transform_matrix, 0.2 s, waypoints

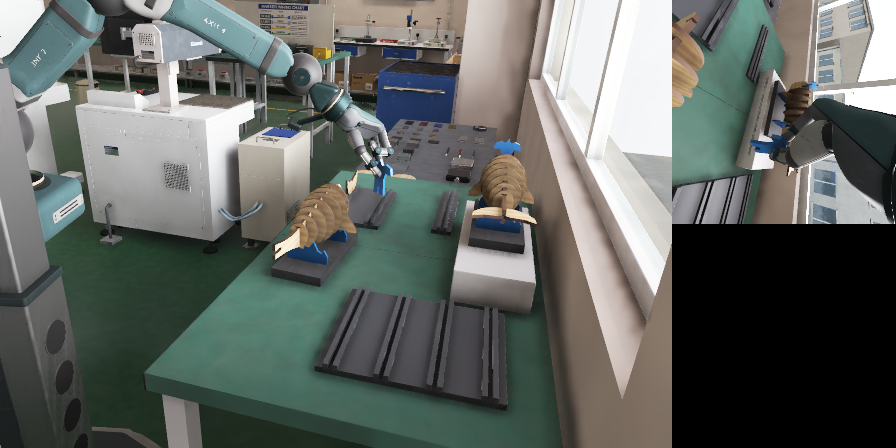R 129 -709 229, -41 -41 -82, 69 -72 1, 0, tips 15 35 125, 17 52 126, 7 43 67. Base. Camera -871 -656 541, 92 3 -40, 4 -100 3
matrix: 0.592 0.694 -0.409 0.129 0.563 -0.719 -0.406 -0.709 -0.576 0.010 -0.817 0.229; gripper: 0.000; thumb: 0.015 0.035 0.125; index: 0.017 0.052 0.126; middle: 0.007 0.043 0.067
base: 0.000 0.000 0.000

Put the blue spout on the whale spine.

matrix: 0.592 0.694 -0.410 0.129 0.563 -0.720 -0.406 -0.710 -0.577 0.009 -0.817 0.229; thumb: 0.016 0.043 0.123; index: 0.017 0.051 0.125
base: -0.049 -0.002 0.086
